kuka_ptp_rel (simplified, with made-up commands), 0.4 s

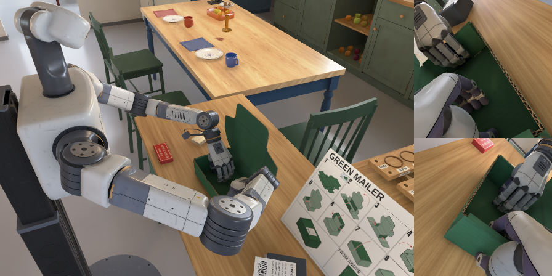R joints 77 44 -105 87 120 -46 -70, 512 -150 808, 0 0 -100, -7 100 0, 4, tips 15 44 121, 21 63 124, 4 63 123, -12 64 120, -28 64 109. L joints 44 27 -59 89 74 -64 -41, 504 25 797, 0 0 -100, -7 100 0, 40, tips 15 -20 124, 21 -74 125, 4 -76 125, -12 -77 121, -28 -79 110. Torso joints 699. Base. Camera 123 -854 1700, 29 74 -60, 93 -38 -2

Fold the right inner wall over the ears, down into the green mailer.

R: PTP_REL {A1 -0.43, A2 0.47, A3 0.27, A4 -0.21, A5 0.15, A6 -0.19, A7 -0.82}
R: GRIP(0.0)
R: SET_ring({ring_x -0.1, ring_y -1.1, ring_z -0.5})
R: SET_little({little_x 0.0, little_y -1.3, little_z 0.0})
L: PTP_REL {A1 3.71, A2 1.37, A3 2.34, A4 9.42, A5 -3.65, A6 -4.13, A7 15.14}
L: GRIP(45.5)
L: SET_thumb({thumb_x -0.1, thumb_y 1.4, thumb_z -0.3})
L: SET_middle({middle_x 0.0, middle_y -0.9, middle_z 0.4})
SET_base({forward 0.0, left 0.1, turn_left 0.04})
